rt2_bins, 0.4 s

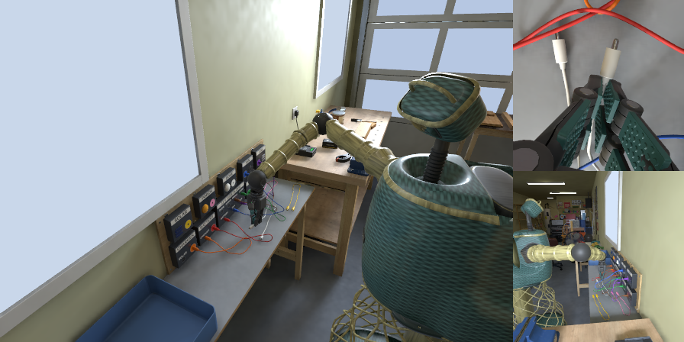R 668 -211 57, 2 5 -100, 93 -37 0, 5. Base. Camera 325 843 942, 27 -84 -48, -96 -29 -2

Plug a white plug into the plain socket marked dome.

0 135 136 150 128 128 42 255 128 128 128
